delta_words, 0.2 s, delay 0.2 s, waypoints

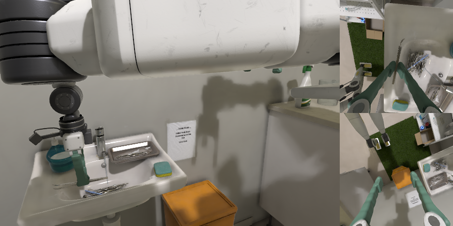R 284 57 679, -7 99 -12, -98 -9 -16, 85. L -266 365 562, 3 100 2, -32 -1 95, 5. Camera 1236, -1 28 96, 100 2 0

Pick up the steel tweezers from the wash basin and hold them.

R left 23 down 40 away 22 tipnear 10 cw 13 tipleft 5 close 50 L right 69 up 36 away 43 tipaway 1 tipright 4 close 4
